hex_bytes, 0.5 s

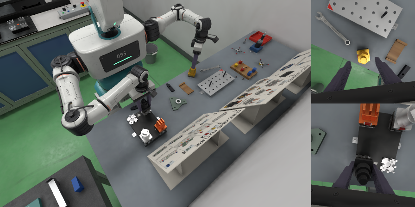R -81 720 461, 0 100 -1, -81 -1 -58, 51. L 245 696 791, 0 100 0, -33 0 -94, 73. Base. Camera 1630, -2 83 55, 100 2 0

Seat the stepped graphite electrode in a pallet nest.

7EC7D585E7F68027DFB0F8008008008008008006E5800800800
